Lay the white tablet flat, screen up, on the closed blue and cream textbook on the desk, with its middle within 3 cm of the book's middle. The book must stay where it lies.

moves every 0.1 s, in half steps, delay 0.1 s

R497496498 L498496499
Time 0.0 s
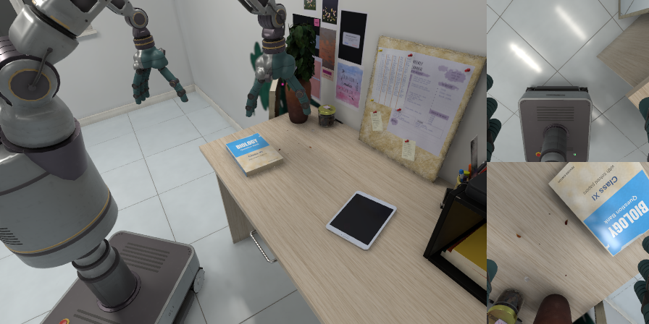C537 R517643517501600500405501532202t500381732i537616735m500616735r463616735e450483463 L383636569500600500595500469202t500620732i537383734m500383734r463383734e319470522

R504498482500502500500t500506500i500494500m500494500r500494500
R514500460500504500500t500511500i500489500m500489500r500489500
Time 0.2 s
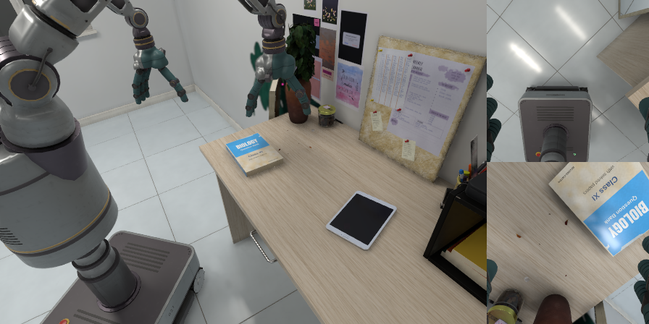C537 R517643517501600500405501532202t500381732i537616735m500616735r463616735e450483463 L383636569500600500595500469202t500620732i537383734m500383734r463383734e319470522

R528502430500508500500t500511500i500489500m500489500r500489500
R536506406500510500500t500509499i500489499m500489499r500489499 L497496498
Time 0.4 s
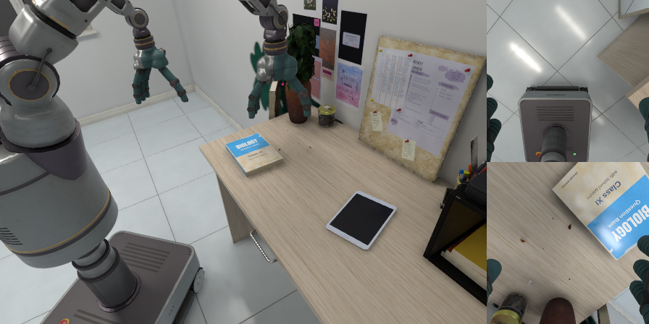C537 R519644513501600499406501533189t500389733i537607735m500607735r463607735e450483462 L383636570500600500595500469202t500620732i537383734m500383734r463383734e319470522

R543508391502512501500t500507499i500489499m500489499r500489499
R545510385502512501500t500506500i500489500m500489500r500489500
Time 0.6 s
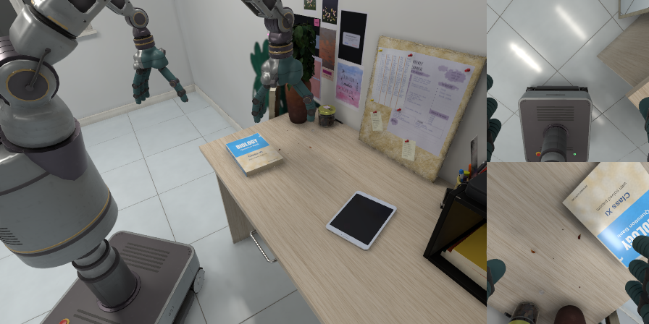C537 R523645503501600499407501537177t500395732i537600735m500600735r463600735e452483458 L383636569500600500595500469202t500620732i537383734m500383734r463383734e319470522

R545508385501512498500t500506500i500495500m500495500r500495500
R543510388501512498500t500507500i500496500m500496500r500496500
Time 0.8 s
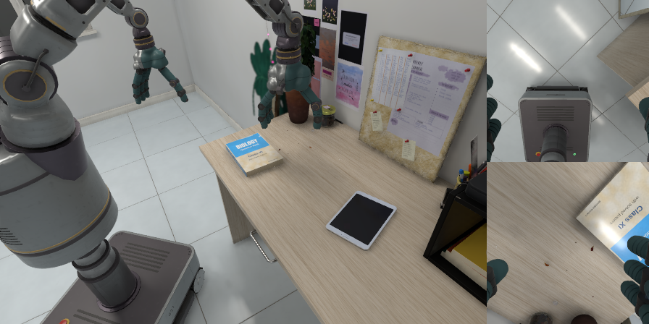C537 R528646491500600500409500541167t500398732i537594734m500594734r463594734e455483452 L383636569500600500595500469202t500620732i537383734m500383734r463383734e319470522

R543510388500512500500t500501500i500499500m500499500r500499500 L496498499
R544512387500512500500t500504501i500494501m500494501r500494501
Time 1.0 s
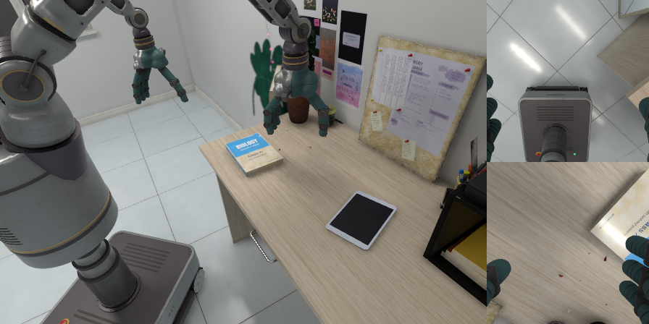C537 R533648480500600500410500545162t500402732i537592734m500592734r463592734e457483446 L383636569500600500595500469202t500620732i537383734m500383734r463383734e319470522

R546512388500512500500t500501499i500499500m500499500r500499500
R544514387498512499500t500502500i500499500m500499500r500499500
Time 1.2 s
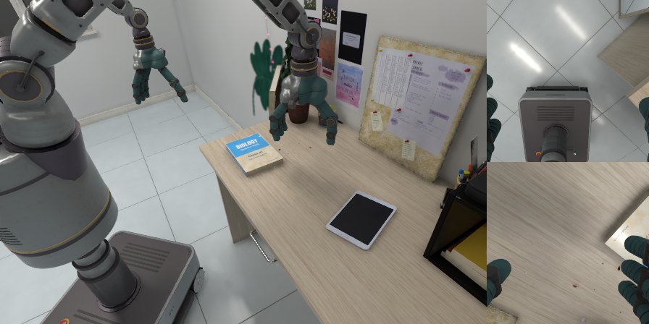C537 R537650469500600500412500548159t500402733i537590735m500590735r463590735e460485441 L383636569500600500595500469202t500620732i537383734m500383734r463383734e319470522

R546514388498512499500t500511501i500496500m500495500r500495500
R542516390500512497500t500503500i500501500m500501500r500501500e526534464
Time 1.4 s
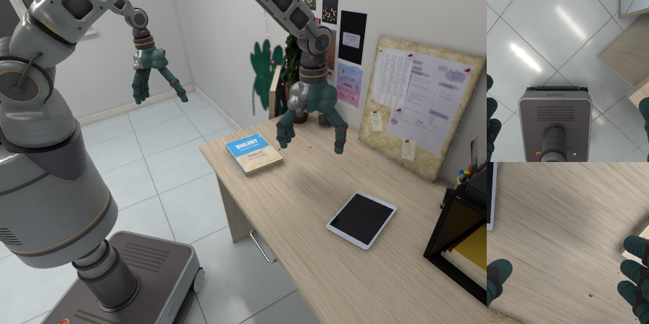C537 R542651458499600500414499552158t500404732i537590735m500590735r463590735e462487436 L383636569500600500595500469202t500620732i537383734m500383734r463383734e319470522

R544516390500512497500
R544518390500512497500
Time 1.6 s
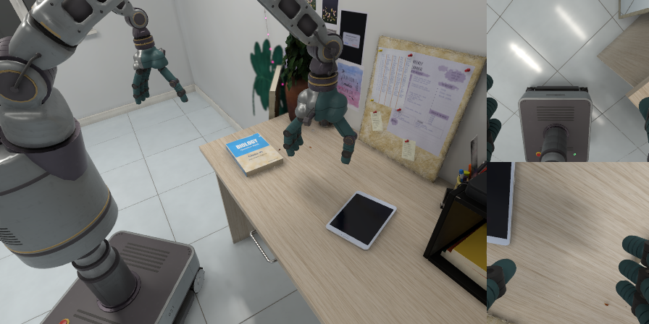C537 R547653447499600500417499555152t500408733i537589735m500589735r463589735e465490431 L383636569500600500595500469202t500620732i537383734m500383734r463383734e319470522

R544520387498512499500
R543524388500512497500 L498496499
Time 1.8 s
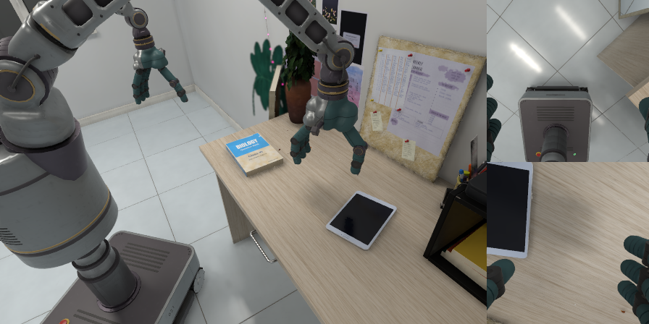C537 R552656436499600500419499559155t500407732i537590735m500590735r463590735e467493427 L383636569500600500595500469202t500620732i537383734m500383734r463383734e319470522

R543526391500512497500
R542530393500512497500
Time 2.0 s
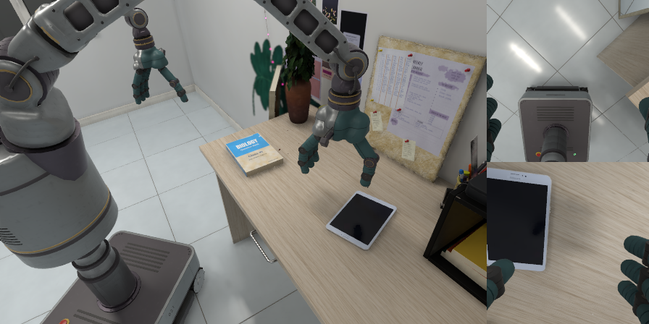C537 R557659422499600500422499563155t500407732i537590735m500590735r463591735e471501419 L383636569500600500595500469202t500620732i537383734m500383734r463383734e319470522

R542538396500512497500
R540548399500512497500
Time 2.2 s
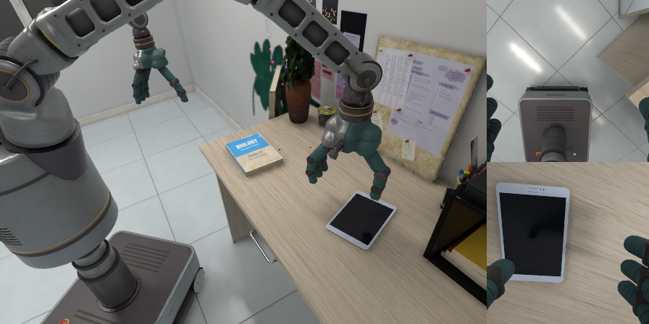C537 R561662414499600500424499565155t500407732i537591735m500591735r463591735e472504416 L383636569500600500595500469202t500620732i537383734m500383734r463383734e319470522

R532554418500510497500
R521554445498506496500
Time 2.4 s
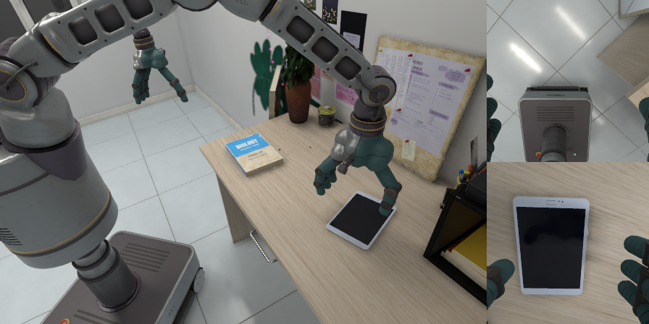C537 R565667404498600500427498568155t500407732i537591735m500591735r463591735e475512411 L383636569500600500595500469202t500620732i537383734m500383734r463383734e319470522

R509540476
hold
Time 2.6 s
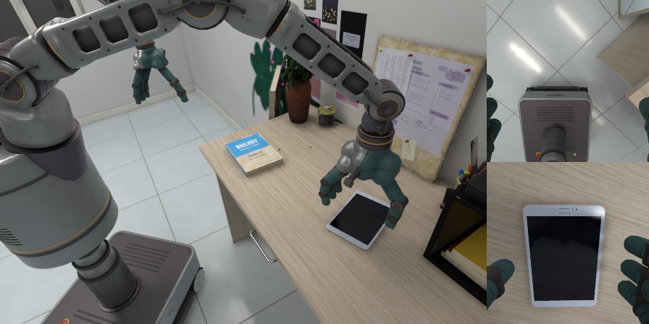C537 R567673399498600500428498570155t500407732i537591735m500591735r463591735e476519408 L383636569500600500595500469202t500620732i537383734m500383734r463383734e319470522

R499498502
R497492500500500497500
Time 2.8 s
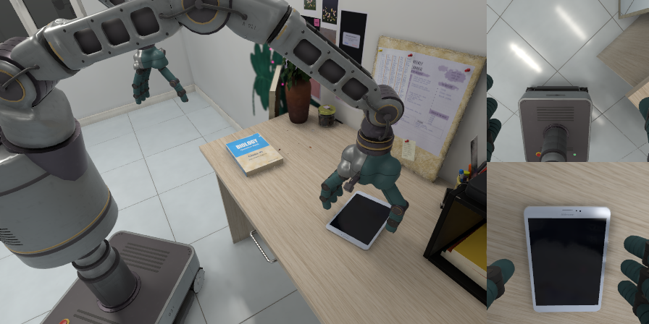C537 R567675399499600500428499570155t500407732i537591735m500591735r463591735e477522407 L383636569500600500595500469202t500620732i537383734m500383734r463383734e319470522

hold
hold
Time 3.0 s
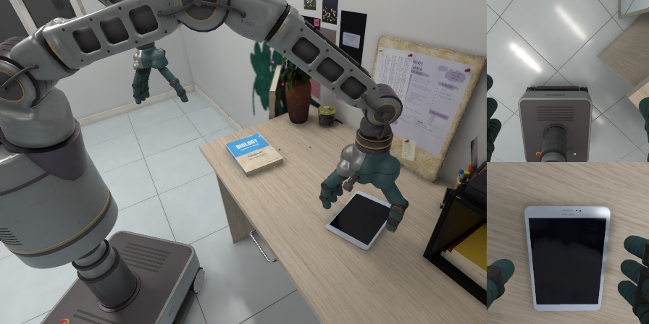C537 R567674399500600500428500570155t500407732i537591735m500591735r463591735e477521407 L383636569500600500595500469202t500620732i537383734m500383734r463383734e319470522

hold
hold
R497492500
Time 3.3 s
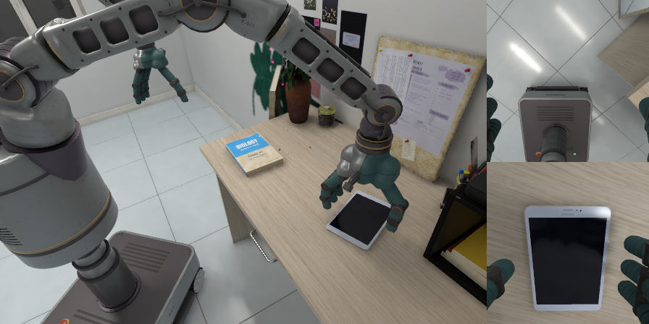C537 R567675399500600500428500570155t500407732i537591735m500591735r463591735e477521407 L383636569500600500595500469202t500620732i537383734m500383734r463383734e319470522

R494490501
hold
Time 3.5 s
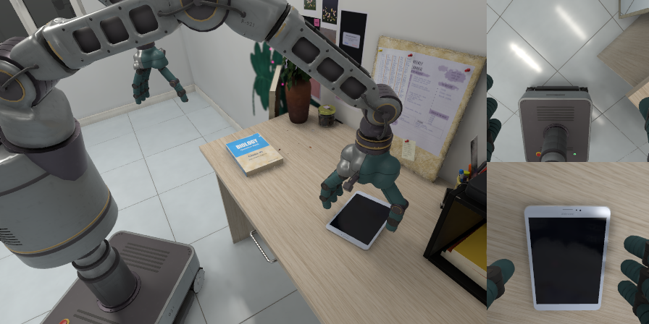C537 R567674399500600500428500570155t500407732i537591735m500591735r463591735e477520407 L383636569500600500595500469202t500620732i537383734m500383734r463383734e319470522

hold
hold
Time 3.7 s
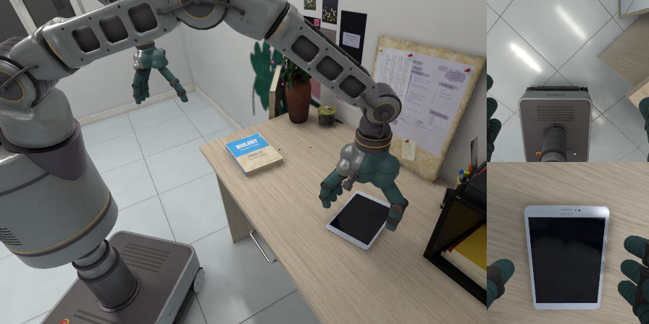C537 R567674399500600500428500570155t500407732i537591735m500591735r463591735e476520408 L383636569500600500595500469202t500620732i537383734m500383734r463383734e319470522

R498516496500502500500t500504500i500496500m500496500r500496500
R498536493
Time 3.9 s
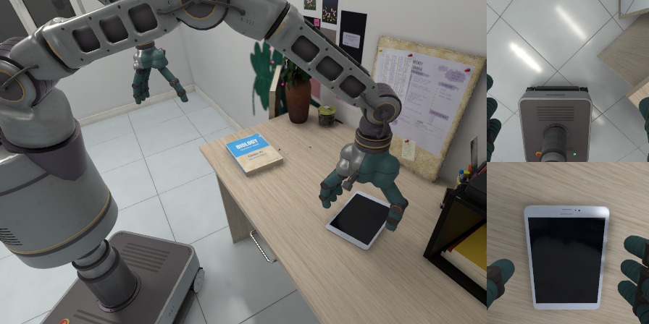C537 R567674399500600500428500570155t500407732i537590735m500590735r463590735e476520408 L383636569500600500595500469202t500620732i537383734m500383734r463383734e319470522

R497548495t500504500i500496500m500496500r500496500
R500540497t500499500i500501500m500501500r500501500
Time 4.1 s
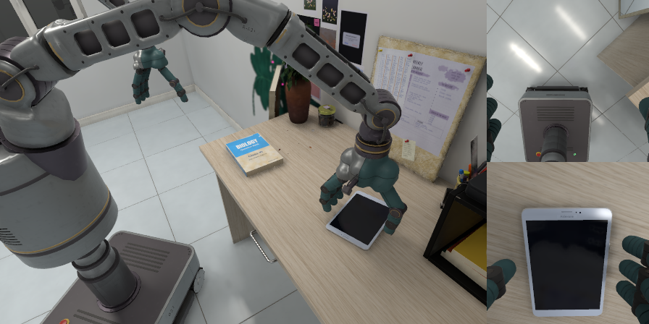C537 R567679399499600500429500570150t500409732i537587735m500587735r463587735e477523407 L383636569500600500595500469202t500620732i537383734m500383734r463383734e319470522

R498526499t500505500i500497500m500497500r500497500
R497516498t500500499i500498500m500498500r500498500
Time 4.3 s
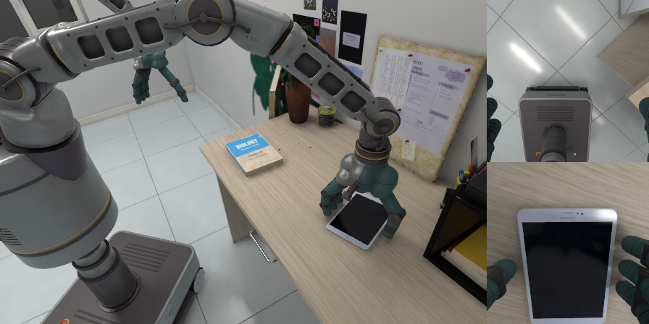C537 R567683399499600500429499570149t500409732i537587735m500587735r463587735e478527407 L383636569500600500595500469202t500620732i537383734m500383734r463383734e319470522

Rt500503500
Rt500511501i500494501m500494501r500494501
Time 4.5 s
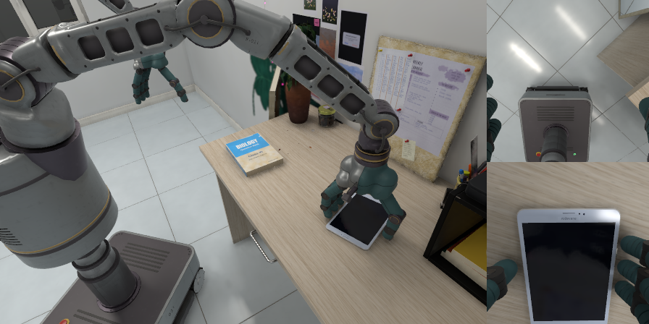C537 R567684399500600500429500570146t500411732i537585735m500585735r463585735e478528407 L383636569500600500595500469202t500620732i537383734m500383734r463383734e319470522

Ri500495500
Rt500509500m500495500
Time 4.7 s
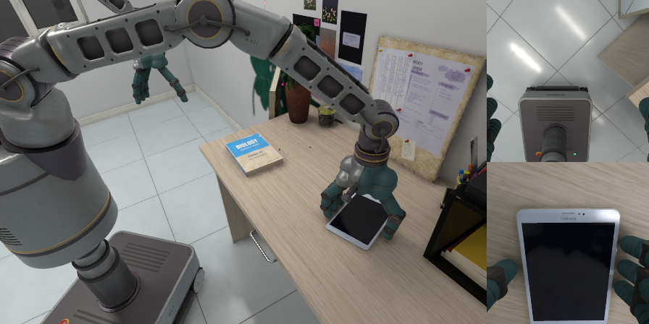C537 R567684399500600500429500570139t500415732i537583735m500583735r463583735e478528407 L383636569500600500595500469202t500620732i537383734m500383734r463383734e319470522

Rt500504500i500499500m500498500r500498500
R494506498t500507500i500497500m500495500r500495500
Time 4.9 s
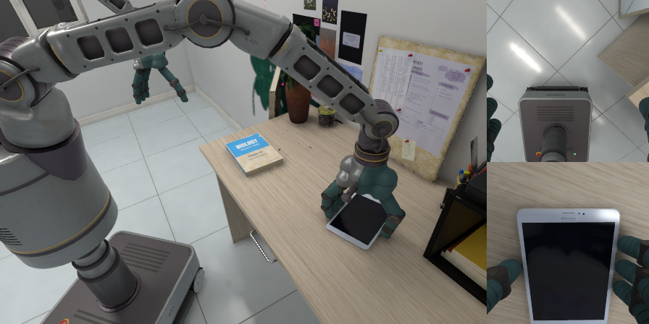C537 R567684399500600500429500570135t500418732i537581735m500582735r463583735e478528407 L383636569500600500595500469202t500620732i537383734m500383734r463383734e319470522

R494504498502500501500t500511500i500494500m500493500r500492500
Rt500512500i500493500m500492500r500492500
Rt500510500r500494500
